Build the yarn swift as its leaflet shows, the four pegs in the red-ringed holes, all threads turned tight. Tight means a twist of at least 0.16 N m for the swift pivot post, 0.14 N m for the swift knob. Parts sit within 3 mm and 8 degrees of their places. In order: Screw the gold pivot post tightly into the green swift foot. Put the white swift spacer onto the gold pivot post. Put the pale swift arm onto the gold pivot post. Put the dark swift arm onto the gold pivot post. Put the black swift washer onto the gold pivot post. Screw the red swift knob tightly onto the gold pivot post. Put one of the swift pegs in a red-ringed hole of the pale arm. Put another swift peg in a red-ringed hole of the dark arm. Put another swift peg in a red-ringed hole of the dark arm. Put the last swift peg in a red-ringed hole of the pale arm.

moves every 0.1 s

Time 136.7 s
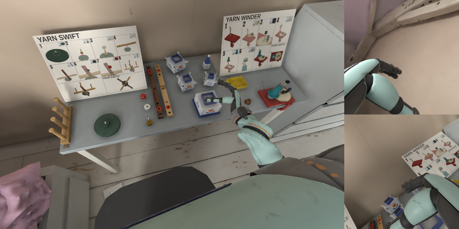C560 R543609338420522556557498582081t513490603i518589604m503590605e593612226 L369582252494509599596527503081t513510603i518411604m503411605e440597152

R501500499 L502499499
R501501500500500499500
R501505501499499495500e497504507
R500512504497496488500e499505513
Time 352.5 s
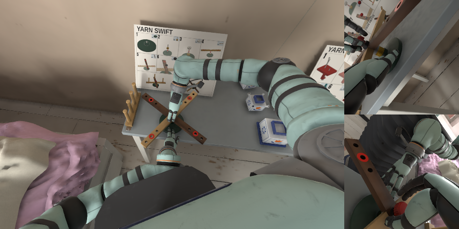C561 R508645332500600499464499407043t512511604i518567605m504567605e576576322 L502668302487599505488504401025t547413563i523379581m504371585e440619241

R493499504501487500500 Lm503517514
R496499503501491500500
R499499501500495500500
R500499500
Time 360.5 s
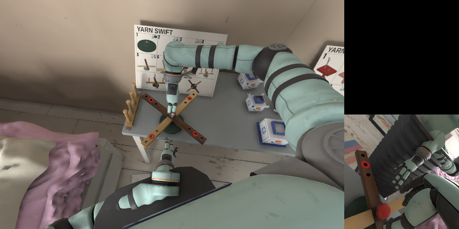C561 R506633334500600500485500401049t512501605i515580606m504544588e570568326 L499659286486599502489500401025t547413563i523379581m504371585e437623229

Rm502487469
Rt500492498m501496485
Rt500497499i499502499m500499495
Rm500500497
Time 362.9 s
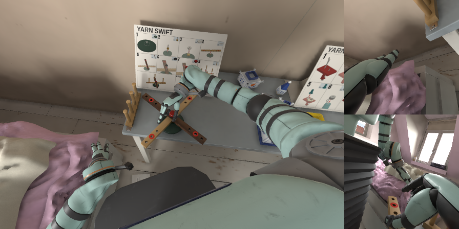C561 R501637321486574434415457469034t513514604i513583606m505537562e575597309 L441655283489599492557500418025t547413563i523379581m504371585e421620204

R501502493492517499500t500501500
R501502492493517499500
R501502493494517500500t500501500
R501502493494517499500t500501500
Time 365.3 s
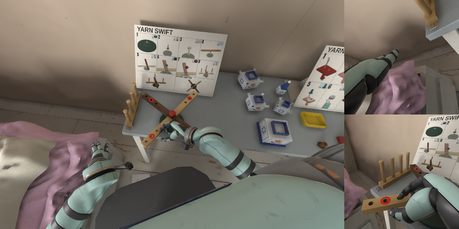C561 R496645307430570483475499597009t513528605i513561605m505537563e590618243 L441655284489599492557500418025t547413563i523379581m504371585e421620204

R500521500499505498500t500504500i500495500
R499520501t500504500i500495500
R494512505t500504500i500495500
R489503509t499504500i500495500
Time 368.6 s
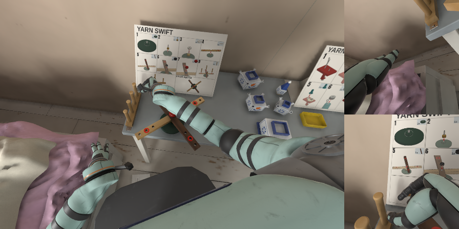C561 R471642367430568520527501596017t512519604i512560606m505537562e555615289 L441655283489599492557500418025t547413563i523379581m504371585e421620204

R493507503501501500500e488493512
hold
R502500499
hold
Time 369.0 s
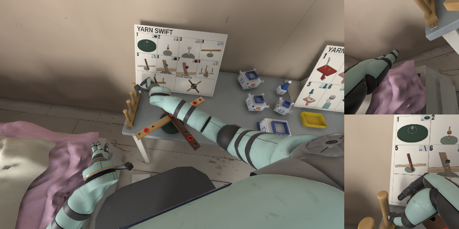C561 R468645369430568521529500596017t512519604i512560606m505537562e554614292 L441655283489599492557500418025t547413563i523379581m504371585e421620204

R501500499
R495506501
R489512503
R488512503
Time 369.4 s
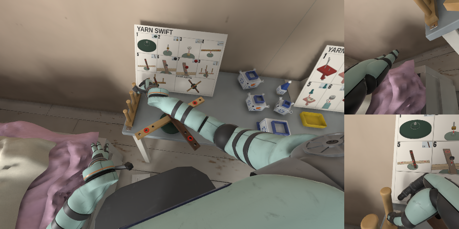C561 R465648370430568521529500596017t512519604i512560606m505537562e550613292 L441655283489599492557500418025t547413563i523379581m504371585e421620204

R490509502
R496505500499500500500
hold
R502499499
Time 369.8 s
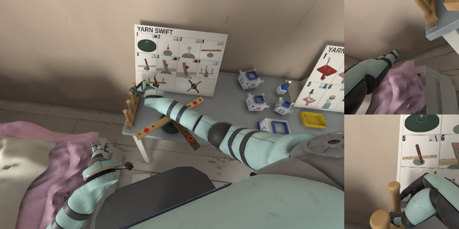C561 R462651370430569520529500596017t512519604i512560606m505537562e547612293 L441655283489599492557500418025t547413563i523379581m504371585e421620204

Rt500501500i500494499
Rt500504500i500492499
Ri501493500
Rt500503500i501495500
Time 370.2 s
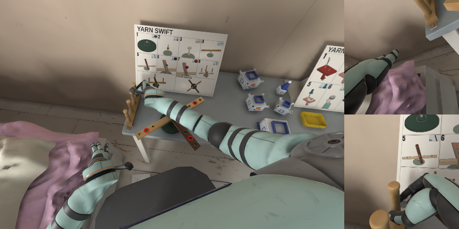C561 R462652370430569520529500596011t513522604i513554605m505537562e546612293 L441655283489599492557500418025t547413563i523379581m504371585e421620204

Rt500503500i501495500
Rt500503500i500495500
Rt500503500i500495500
Rt500501500i500498499
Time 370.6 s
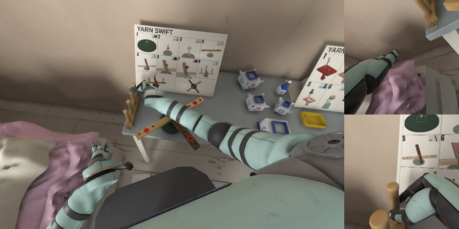C561 R462651370430569521529500596007t513524604i513549606m505537562e546612293 L441655283489599492557500418025t547413563i523379581m504371585e421620204

Rt500503499i501496498m500500498
Rm500500497
Rt501506499i501495499
Rm500500497
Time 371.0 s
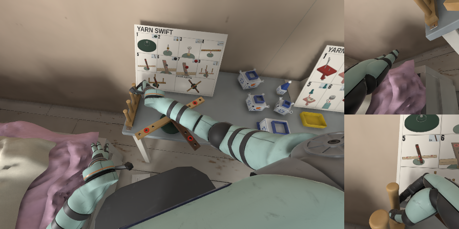C561 R462652370430569520529500596006t513524604i514549605m505537560e546612293 L441655283489599492557500418025t547413563i523379581m504371585e421620204

Rt500505499
hold
hold
R501498500
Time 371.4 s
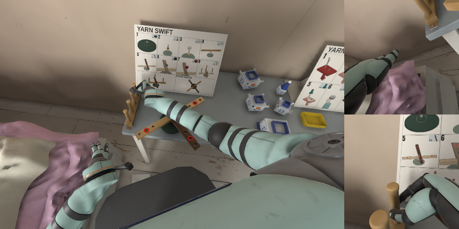C561 R462651370430569520529500596006t513524604i514549606m505537558e546612293 L441655283489599492557500418025t547413563i523379581m504371585e421620204

hold
hold
hold
R502489499
R502480498
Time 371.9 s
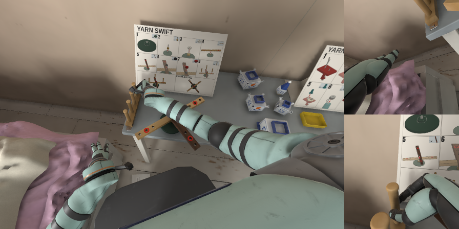C561 R462650370430569521529500596006t512524604i514549606m505537558e547612293 L441655283489599492557500418025t547413563i523379581m504371585e421620204

R506477498
R510476497500501500500e507497507
R517472495500502500500e513498505
R525467493500503501500e516501499
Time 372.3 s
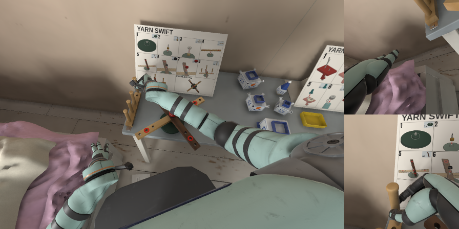C561 R467639369431569522530500595006t512524604i514549606m505537558e553613294 L441655283489599492557499418025t547413563i523379581m504371585e421620204

R532464491500503501500e518503496
R537464490500503500500e519504494
R542471489500504500500e521505491
R547479488500505500500e524505487
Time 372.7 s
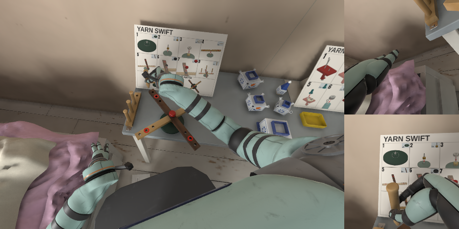C561 R482624365432568525535500594006t512524604i514549606m505537558e564615289 L441655283489599492557500418025t547413563i523379581m504371585e421620204

R551488487500506500500e528505484
R553495487500506500500e530503481
R553500487500505500500e531501478
R553502487500505500500e532499477
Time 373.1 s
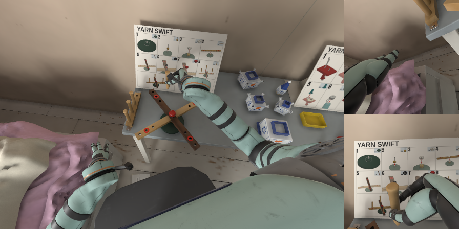C561 R505621359434568531543500590006t512524604i514549606m505537558e580617279 L441655283489599492557499418025t547413563i523379581m504371585e421620204

R553506486500506500500t501504499e532497475
R552510487500506500500e531495474
R548513488500505500500e527493475
R541517489500505500500e521494477
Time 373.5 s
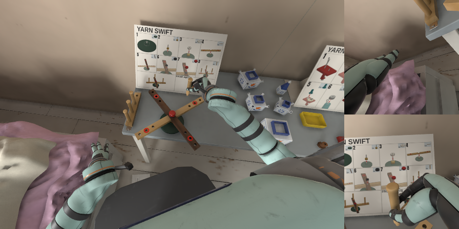C561 R524624354436568536549500587006t512524604i514549606m505537558e596614265 L441655283489599492557499418025t547413563i523379581m504371585e421620204

R526519493
R513519497
R505512499
R502504499500501500500
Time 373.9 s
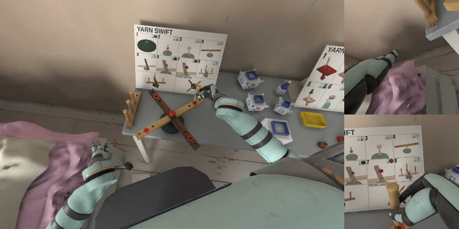C561 R534632352438569538552500585006t513524604i514549606m505537558e600612259 L441655283489599492557500418025t547413563i523379581m504371585e421620204

hold
hold
R502504498
R503508498
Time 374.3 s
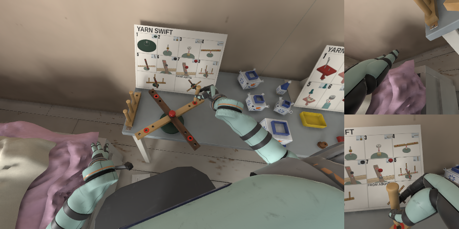C561 R534632352438568538553500585006t513524604i514549606m505537558e599613258 L441655283489599492557500418025t547413563i523379581m504371585e421620204

R503510498
R502509499
R501505499
hold
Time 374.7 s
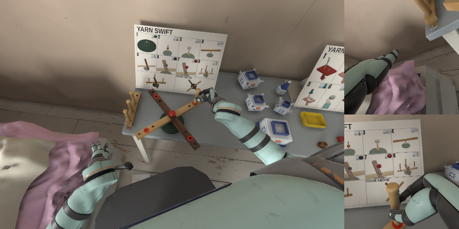C561 R534636351438568538553500585006t513524604i514549606m505537558e599613257 L441655283489599492557500418025t547413563i523379581m504371585e421620204

hold
hold
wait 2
R501501500
Rt502505499
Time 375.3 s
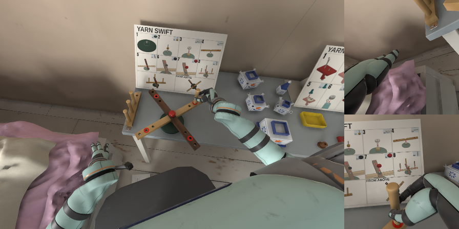C561 R534637351438569538553500585006t513524604i514549606m505537558e599613257 L441655283489599492557500418025t547413563i523379581m504371585e421620204

hold
hold
R502504499
R502508499t500503500i500497499
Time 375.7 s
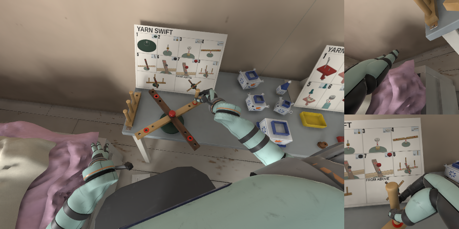C561 R534638351438569538553500585006t513524604i514549606m505537558e598613257 L441655283489599492557500418025t547413563i523379581m504371585e421620204

R501506499t500501500i500499500
Rt500499500i500501500
Ri500501500
Rt500498500i500502500
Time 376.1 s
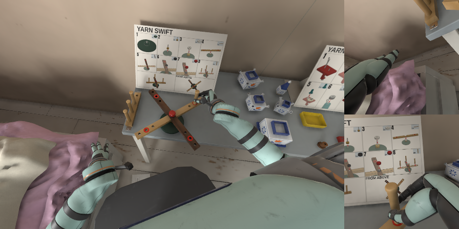C561 R534639351438568538553500585008t513523605i513550606m505537558e598614257 L441655283489599492557500418025t547413563i523379581m504371585e421620204

Rt500497500i500503500
Rt500495500i499507500m500500501
Rt500497500i499507500m500500502
Rt500499500
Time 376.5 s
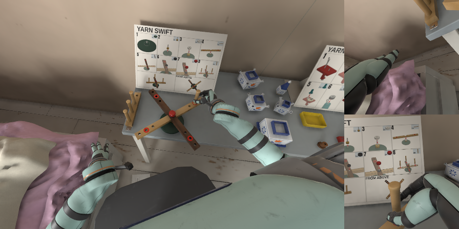C561 R534639351438569538553500585015t513519605i513557606m505537559e598614257 L441655283489599492557500418025t547413563i523379581m504371585e421620204

Rt500502500m500500502
Rm500500502
hold
Rm500500502
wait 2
R509492495
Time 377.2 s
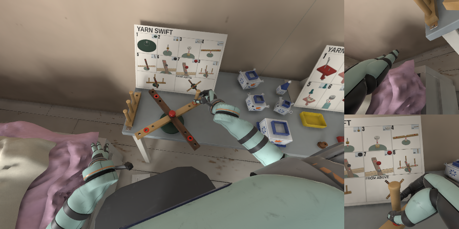C561 R534639351438569538553500585014t513521605i513558606m505537562e598614257 L441655283489599492557500418025t547413563i523379581m504371585e421620204

R515483489t500498500i500501500e514491498
R512480478500499500500e513492491
R502482470500498500500e505497484
R481490471500497500500e489508490
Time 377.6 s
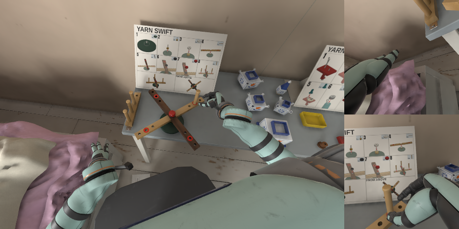C561 R537631343438569537552500586016t513519605i513559606m505537562e604610250 L441655283489599492557500418025t547413563i523379581m504371585e420620204

R463497477500496500500e474517499
R454500489500495500500e465521512
R450500498500494501500e461521522
R450500503500494501500e459518526
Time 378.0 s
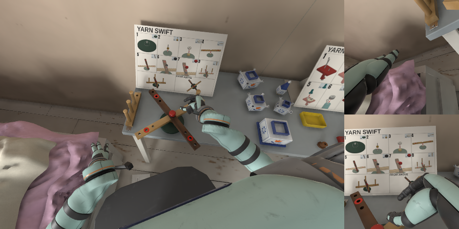C561 R515631337435569532544500590017t513519605i513559606m505537562e592617253 L441655283489599492557499418025t547413563i523379581m504371585e421620204

R450499505500494500500e457515527 L502499500
R450499505500494500500e457511527
R450499505500494500500e458508528
R451501508500494500500
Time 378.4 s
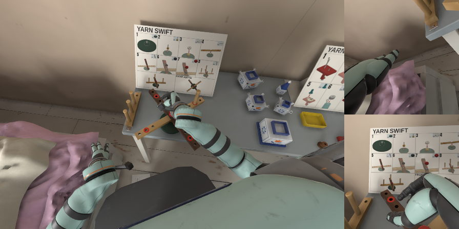C561 R491631340433569527536500593017t513519605i513559606m505537562e575622263 L441655283489599492557500418025t547413563i523379581m504371585e421620204

R453504513500494500500
R461510522500495500500
R469517529499496501500e474490538
R475521528499497501500e483486541
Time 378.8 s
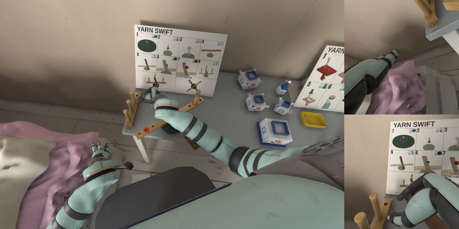C561 R475636349431569522530500595017t513519605i513559606m505537562e562621276 L441655283489599492557500418025t547413563i523379581m504371585e421620204

R481522523e484487534
R485519514e482491521
R489514507e484493515
R495508503
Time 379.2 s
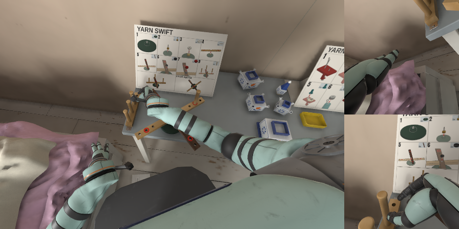C561 R467645356431569521529500596017t513519605i513559606m505537562e557617286 L441655283489599492557500418025t547413563i523379581m504371585e421620204

hold
hold
hold
hold
R494506502
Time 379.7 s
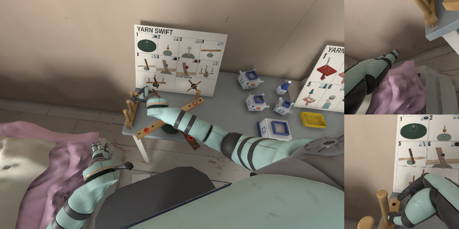C561 R467645356431569521529500596017t513519605i513559606m505537562e556617286 L441655283489599492557500418025t547413563i523379581m504371585e421620204

R488512504
R488512504
R490510502
R495505501501500500500
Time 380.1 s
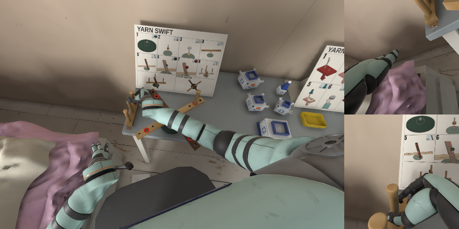C561 R461651358431569521529500596017t513519605i513559606m505537562e550616288 L441655283489599492557500418025t547413563i523379581m504371585e421620204

hold
hold
Rt500504500i500495500
Rt500506500i500493500
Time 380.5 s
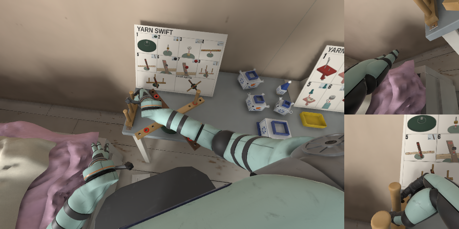C561 R460651358431569521529500596014t513521605i513557606m505537562e549616288 L441655283489599492557500418025t547413563i523379581m504371585e421620204

Ri501492500
Rt500505500i501492499
Rt500504500i501492500
Rt499501500i500495500
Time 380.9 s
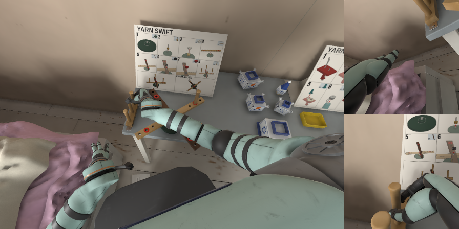C561 R460651358431569521529500596006t513525605i513550607m505537562e549616288 L441655283489599492557500418025t547413563i523379581m504371585e421620204

Rt500504499i501495498m500500499
Rm500500497
Rt500506498
Rt500505498i500497498m500500497
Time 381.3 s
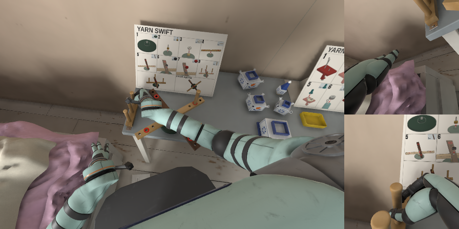C561 R461651358431569521529500596005t513525605i514549606m505537560e549616288 L441655283489599492557500418025t547413563i523379581m504371585e421620204

hold
hold
hold
R502490499
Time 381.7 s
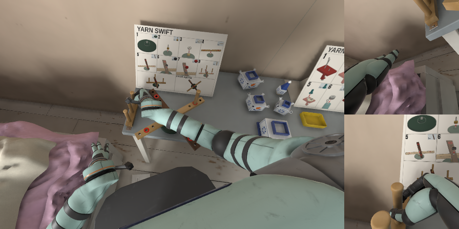C561 R461651358431569521529500596005t513525604i513549605m506537558e549616288 L441655283489599492557500418025t547413563i523379581m504371585e421620204

R502482499
R506480500e501496508
R511481500e508495512
R520481501e515496510
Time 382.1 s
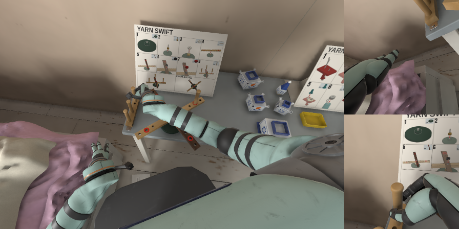C561 R464642358431569521529500596005t513525604i513549605m506537558e553615289 L441655283489599492557500418025t547413563i523379581m504371585e421620204

R529480502
R537477503
R541475504
R539477503e528493505
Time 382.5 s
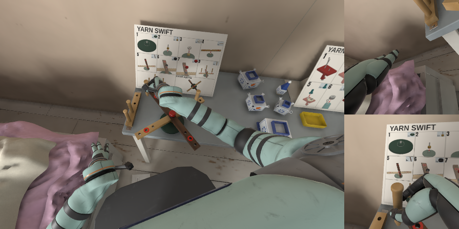C561 R480633360431569521529500596005t513525604i513549605m506537558e567615289 L441655283489599492557500418025t547413563i523379581m504371585e421620204

R535483502
R524496502
R513508501
R506507501
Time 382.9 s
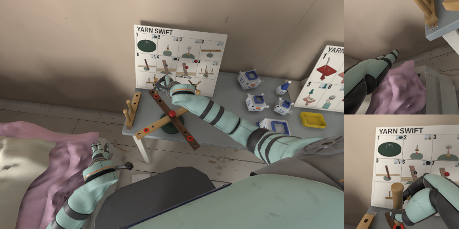C561 R488632361431569521529500596005t513525604i513549605m506537558e576613289 L441655283489599492557500418025t547413563i523379581m504371585e421620204

R502502500t501503500m500500499
hold
hold
R499503499498500498500
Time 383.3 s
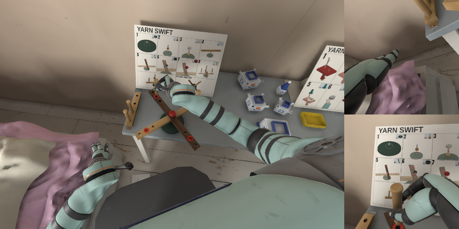C561 R488633361431569521529500596005t513525605i513549605m506537558e576613289 L441655283489599492557500418025t547413563i523379581m504371585e421620204

R497507499496500496500
R498509499
R501509500
R502505499
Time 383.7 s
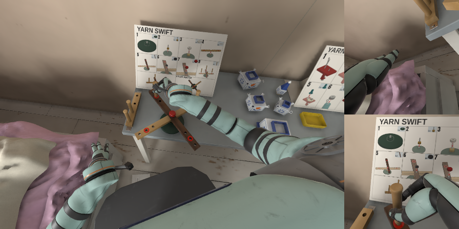C561 R487637361433572519529502596005t513525605i513549605m506537558e574613289 L441655283489599492557500418025t547413563i523379581m504371585e421620204

R502501499
hold
hold
R501504499
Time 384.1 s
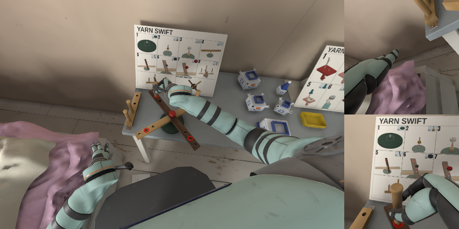C561 R487637361433572519529502596005t513525605i513549605m506537558e574614289 L441655283489599492557500418025t547413563i523379581m504371585e421620204

R501508499i500498499
R501505499t500501500i500499500
Rt500499500i500501500
Rt500498500i500501500
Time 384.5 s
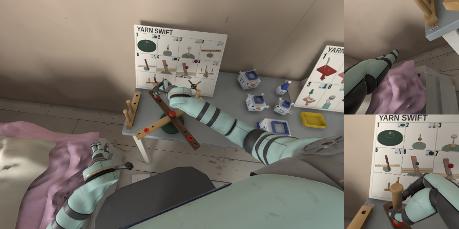C561 R487639361433572519529502596006t513524605i513550605m506537558e574614288 L441655283489599492557500418025t547413563i523379581m504371585e421620204

Rt500498500i500502500
Rt500497500i500503500
Rt500495500i499507500m500500501
Rt500498500m500500502
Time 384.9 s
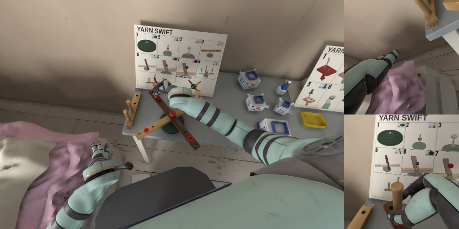C561 R487639361433572519529502596013t513520605i513555605m506537558e574614288 L441655283489599492557500418025t547413563i523379581m504371585e421620204

Rm500499503
Ri500502500m500499503
Rm500500502
Ri500501500m500500502
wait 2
R509491497
